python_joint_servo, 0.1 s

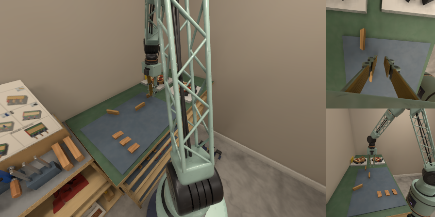R joints 38 25 112 3 44 52, 565 -393 114, 2 4 -100, -100 4 -2, 29. Torso joints 23. Base. Head -52 41. Camera 32 144 601, 47 -59 -66, -79 -62 0
arm.servo_j([0.655, 0.428, 1.957, 0.061, 0.766, 0.906])
arm.gripper.move(0.029)
torso.move(0.023)
base.move(0.000, 0.000, 0.000)
head.move(-0.905, 0.716)

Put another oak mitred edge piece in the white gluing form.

arm.servo_j([0.585, 0.429, 1.967, 0.084, 0.771, 0.960])
